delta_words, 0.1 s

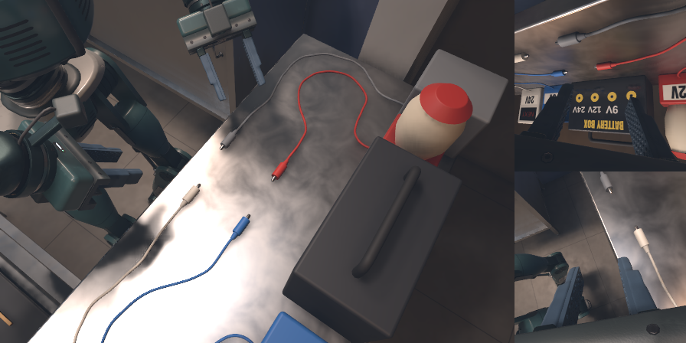R -177 445 243, 43 79 43, 71 -1 -70, 38. L -16 444 389, 38 59 -71, 92 -16 36, 56. Camera 1566, 2 88 47, 100 -3 0

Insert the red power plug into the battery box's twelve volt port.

R right 4 up 7 tipnear 3 cw 4 tipleft 4 L right 22 up 9 near 16 tipnear 5 cw 12 tipright 24
